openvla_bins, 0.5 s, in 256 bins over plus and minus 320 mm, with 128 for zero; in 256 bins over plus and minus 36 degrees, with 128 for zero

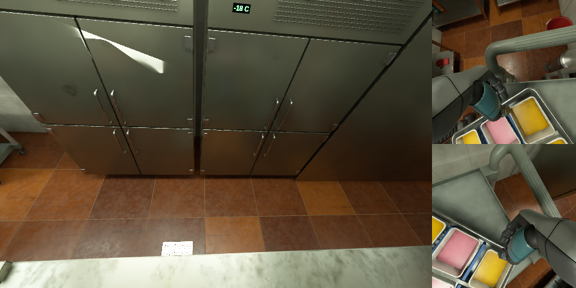R -2440 -328 1347, -59 73 34, 62 14 77, 14, tips 21 41 153, 30 75 155, 5 75 154. L -3073 -245 1193, 44 31 84, 74 -66 -14, 17, tips 21 -39 153, 30 -76 155, 6 -76 154. Base. Camera 1108, 9 -65 -75

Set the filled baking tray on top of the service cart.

128 129 130 129 127 126 30 128 128 128 128 128 128 128 128 128 127 130 129 128 128 126 35 128 128 128 128 128 128 128 128 128 128 128 128
